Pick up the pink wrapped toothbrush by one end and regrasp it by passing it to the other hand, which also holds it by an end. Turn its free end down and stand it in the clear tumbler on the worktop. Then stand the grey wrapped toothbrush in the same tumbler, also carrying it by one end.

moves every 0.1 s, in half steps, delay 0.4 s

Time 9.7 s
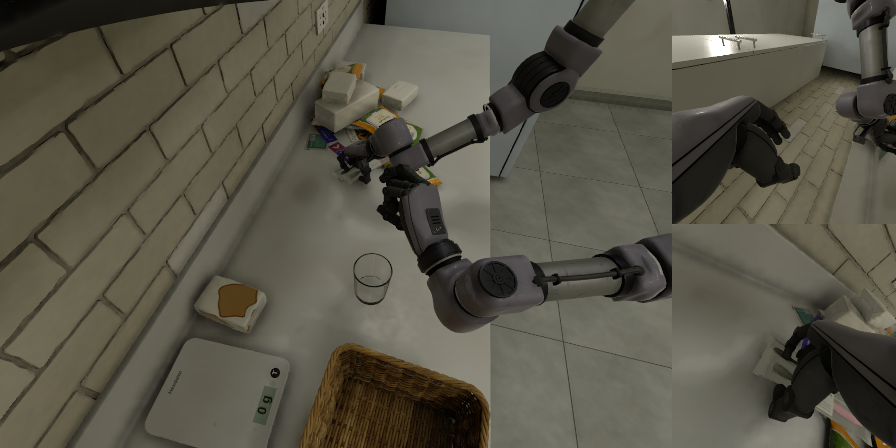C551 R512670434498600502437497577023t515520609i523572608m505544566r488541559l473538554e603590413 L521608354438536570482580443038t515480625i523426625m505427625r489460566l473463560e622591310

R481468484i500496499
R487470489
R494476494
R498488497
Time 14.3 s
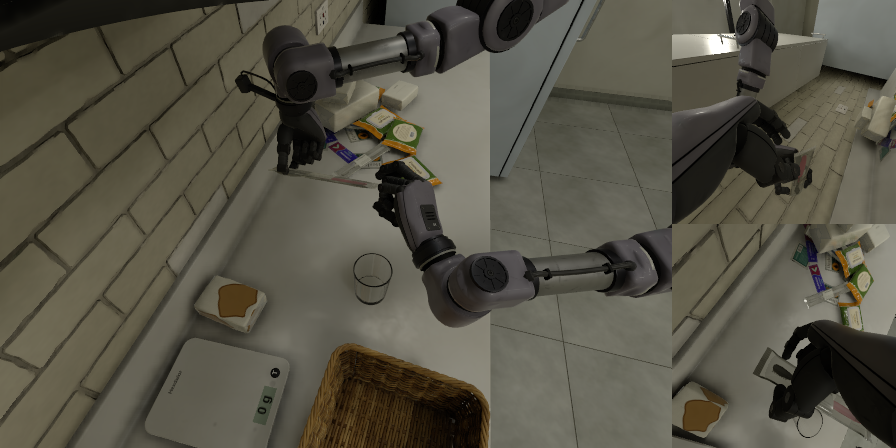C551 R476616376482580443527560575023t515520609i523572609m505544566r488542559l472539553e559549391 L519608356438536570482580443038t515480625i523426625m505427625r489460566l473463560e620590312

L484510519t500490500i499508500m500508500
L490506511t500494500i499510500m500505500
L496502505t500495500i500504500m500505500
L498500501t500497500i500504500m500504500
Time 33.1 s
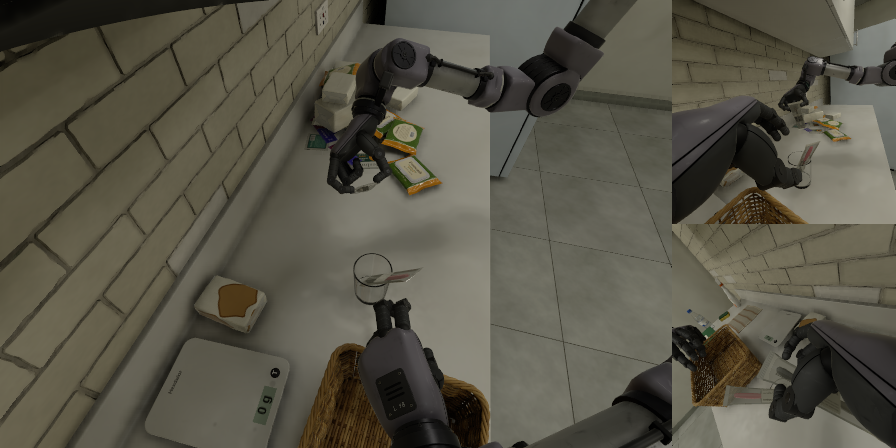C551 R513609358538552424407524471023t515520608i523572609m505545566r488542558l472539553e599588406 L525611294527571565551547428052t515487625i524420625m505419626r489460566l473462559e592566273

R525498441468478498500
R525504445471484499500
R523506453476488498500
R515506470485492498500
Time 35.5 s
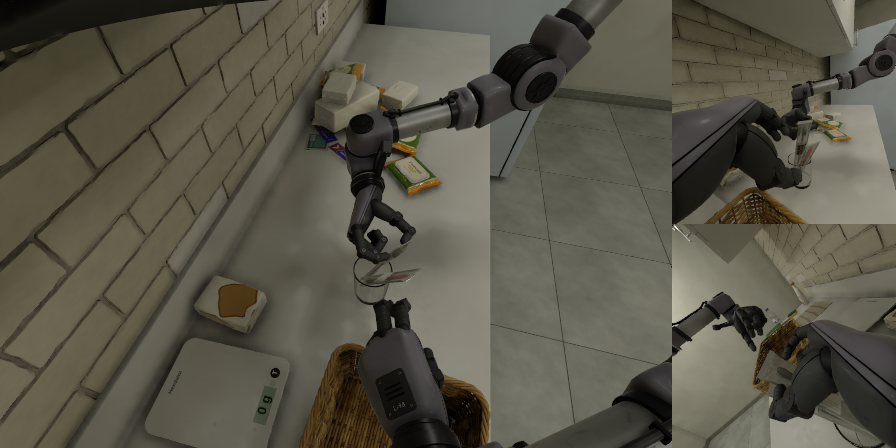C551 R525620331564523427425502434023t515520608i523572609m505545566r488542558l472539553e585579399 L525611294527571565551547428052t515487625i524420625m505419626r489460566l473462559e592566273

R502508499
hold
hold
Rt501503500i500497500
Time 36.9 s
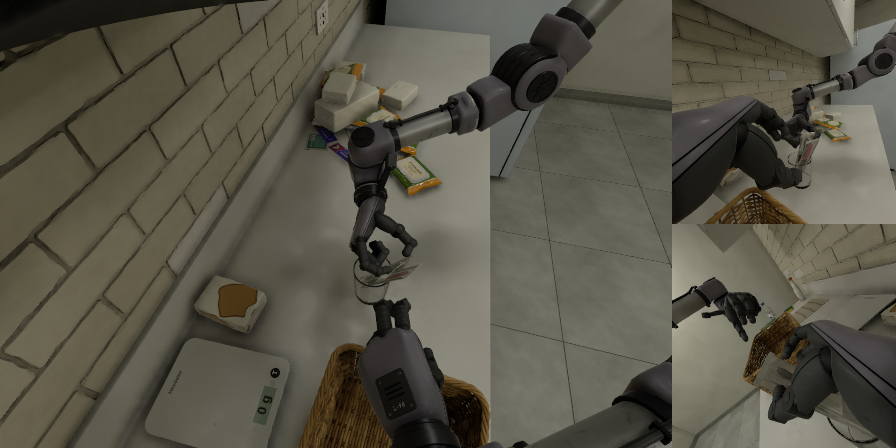C551 R526627329563529428424502434025t515519608i523573610m505545566r488542558l472539553e584578397 L525611294527571565551547428052t515487625i524420625m505419626r489460566l473462559e592566273

Rl500500502
R499500503t500498502i500501502r500500501l500500501
R495498508t500497503i500502503
R489496513t500498503i500502503
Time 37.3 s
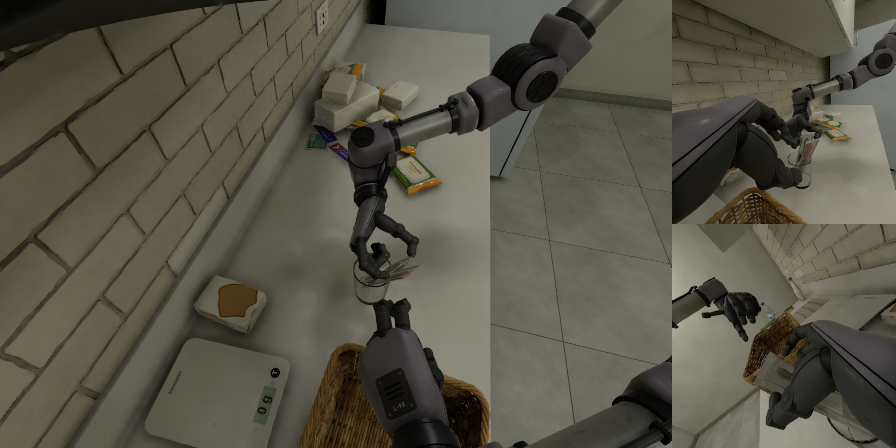C551 R526627329563529428424502434037t515511614i524582616m505544573r489540565l473538558e584578397 L525611294527571565551547428052t515487625i524420625m505419626r489460566l473462559e592566273

R479490522
R470484532
R465472538
R462458542
R461438544
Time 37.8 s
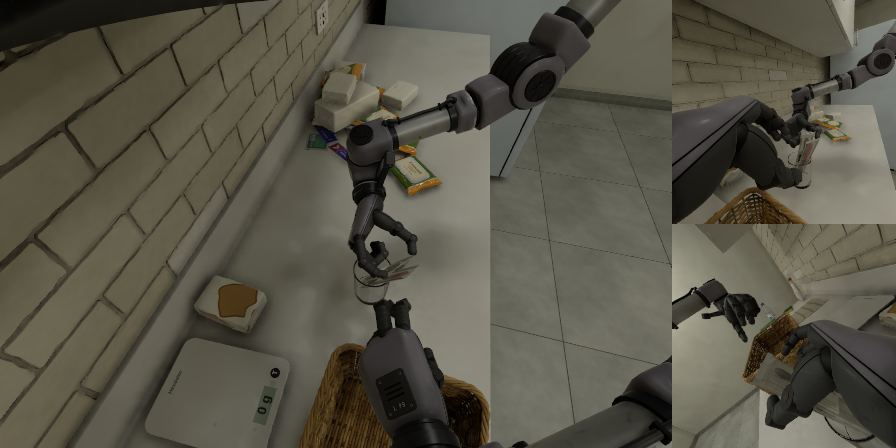C551 R525627331563529428424502435041t515508617i524584619m505544574r489540566l473538559e583578398 L525611294527571565551547428052t515487625i524420625m505419626r489460566l473462559e592566273

R461424544
R469430538
R477446528
R486468516
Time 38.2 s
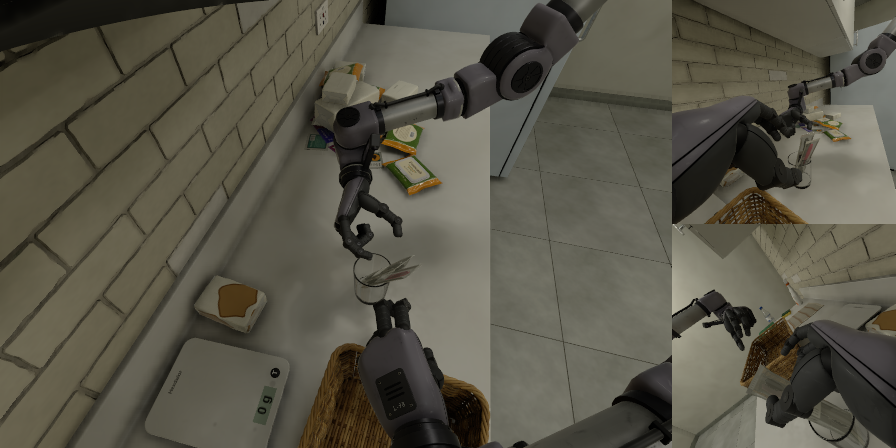C551 R518621338563529428424502435041t515508618i524585619m505544574r489540566l473538559e579576402 L525611294527571565551547428052t515487625i524420625m505419626r489460566l473462559e592566273

R492486507
hold
hold
hold
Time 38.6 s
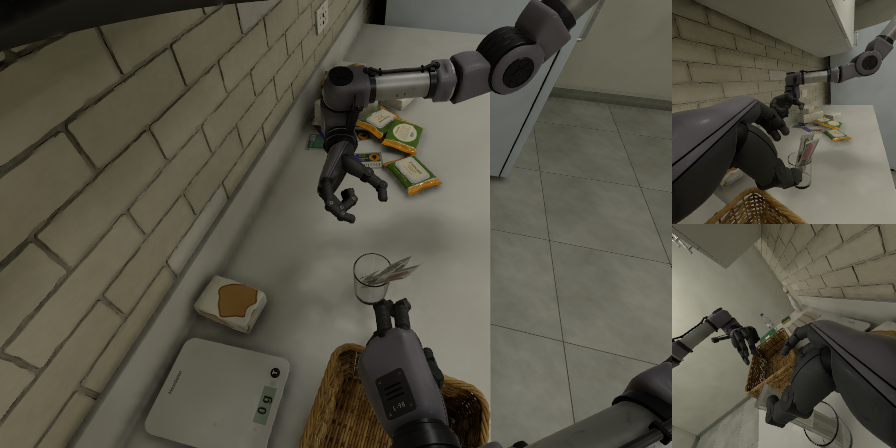C551 R512608346563529428424503435041t515508618i524585619m505544574r489540566l473538559e577576407 L525611294527571565551547428052t515487625i524420625m505419626r489460566l473462559e592566273

hold
hold
hold
hold
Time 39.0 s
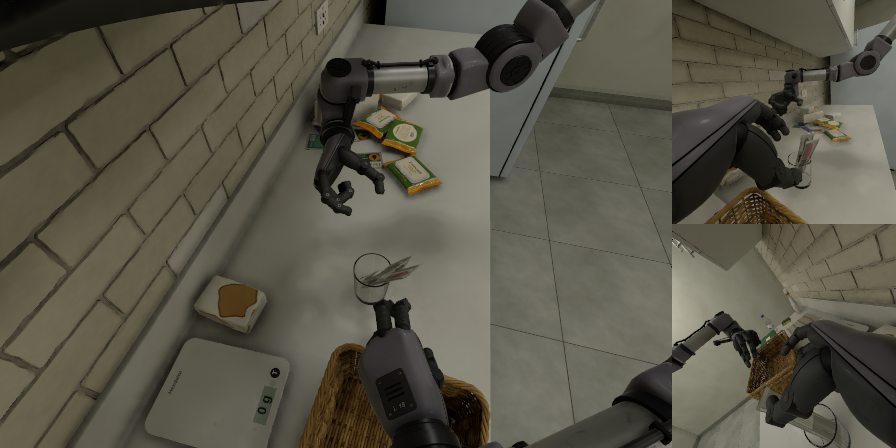C551 R511605347563529428424503435041t515508618i524585619m505544574r489540566l473538559e577575408 L525611294527571565551547428052t515487625i524420625m505419626r489460566l473462559e592566273

hold
hold
hold
hold
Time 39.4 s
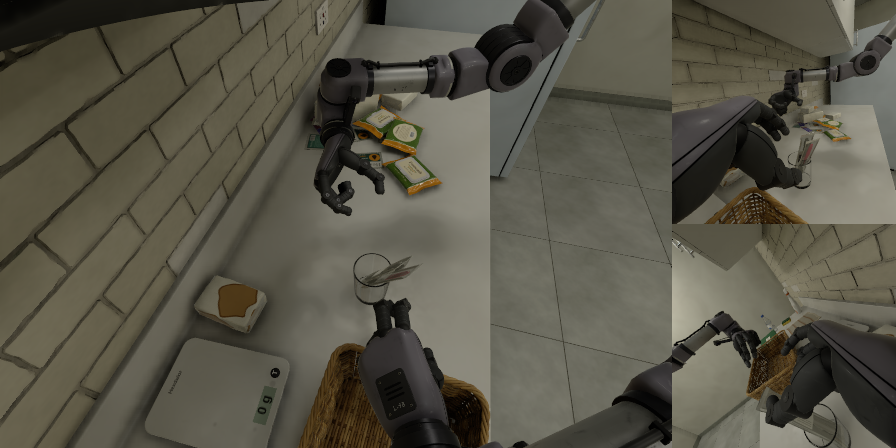C551 R511605347563529428424502435041t515508618i524585619m505544574r489540566l473538559e577575408 L525611294527571565551547428052t515487625i524420625m505419626r489460566l473462559e592566273

hold
hold
hold
hold
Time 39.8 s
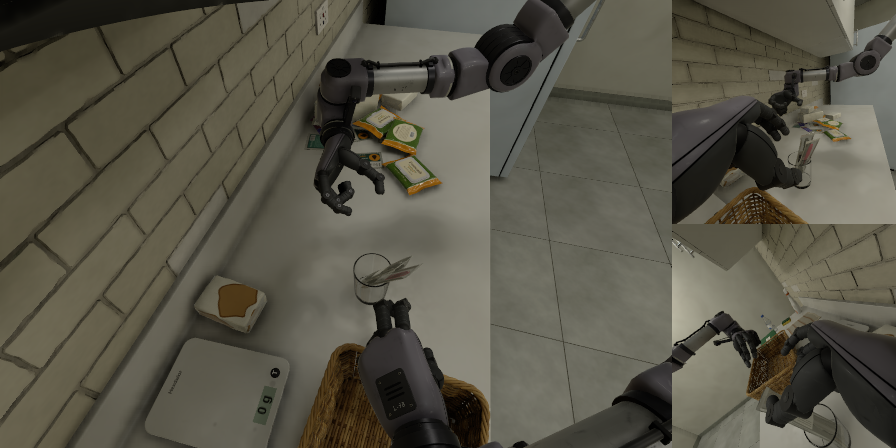C551 R511605347563529428424502435041t515508618i524585619m505544574r489540566l473538559e577575408 L525611294527571565551547428052t515487625i524420625m505419626r489460566l473462559e592566273

done
